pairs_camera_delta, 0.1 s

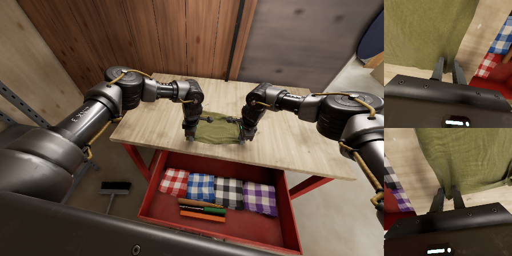R 254 64 757, 0 64 77, 6 -77 63, 21. L -1 48 770, 0 63 77, -18 76 -62, 21. Base. Camera 1458, 0 -64 -77

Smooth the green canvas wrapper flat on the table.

R: position x=+1 y=+4 z=+1 rotation rx=-0.2 ry=+0.0 rz=+0.0 grip=-2 | L: position x=-1 y=+2 z=+0 rotation rx=+0.0 ry=-0.1 rz=+0.0 grip=-2 | base forward=+0 left=+0 turn_left=+0.0
